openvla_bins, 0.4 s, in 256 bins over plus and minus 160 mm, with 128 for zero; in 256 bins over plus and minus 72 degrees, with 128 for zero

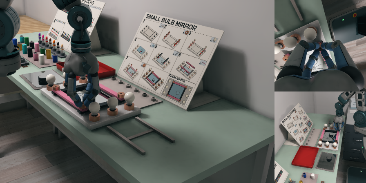R -172 26 1055, -4 92 38, -89 -20 41, 15, tips 0 -17 158, 17 0 158, 0 17 158, -17 0 157. Camera 501, 4 -92 -38

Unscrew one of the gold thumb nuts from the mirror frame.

128 123 125 128 131 129 21 128 128 127 128 128 128 128 128 127 128 128 128
